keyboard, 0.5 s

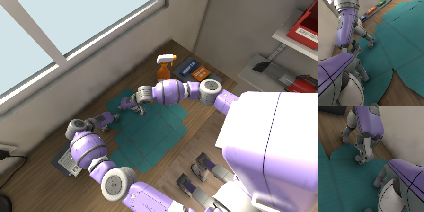R -159 778 310, 0 100 0, -99 0 12, 30, tips 15 15 107, 16 78 108, 6 43 74, -10 40 66. L -251 778 228, 4 100 5, -64 6 -76, 31, tips 16 -15 107, 16 -78 108, 6 -43 74, -10 -40 66. Base. Camera 1577, 1 92 40, 100 -1 0

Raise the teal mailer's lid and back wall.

L> d3 r20 w2 x1
